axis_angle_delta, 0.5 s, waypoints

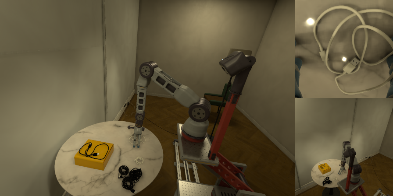R 640 -135 12, 5 1 -100, 17 -99 0, 126, tips 18 -78 144, 18 77 144, -18 79 144, -18 -79 144. Base. Camera 499 826 835, 8 -92 -39, -99 -13 9

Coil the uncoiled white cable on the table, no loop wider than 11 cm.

position: 0.1 -0.3 2.7; rotation: -0.79 -0.60 0.12 0.6; thumb: 0.0 0.0 0.0; index: 0.0 0.1 0.0; middle: 0.0 0.0 0.0; ring: 0.0 0.1 0.0
base: 0.0 0.0 0.0
